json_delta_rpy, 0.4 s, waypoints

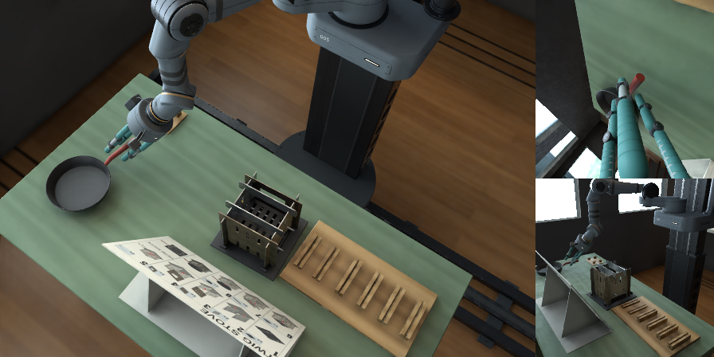R 587 -380 816, 39 -51 -77, -72 35 -60, 42. Base. Camera 970 341 1960, -42 -26 -87, -57 82 3

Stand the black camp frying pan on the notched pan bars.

{"arm": {"position": {"x": 8.4, "y": -10.1, "z": -15.8}, "rotation": {"roll": -0.2, "pitch": -0.4, "yaw": 0.1}, "grip": 0.02}, "base": {"forward": 0.0, "left": 0.6, "turn_left": 0.0}}
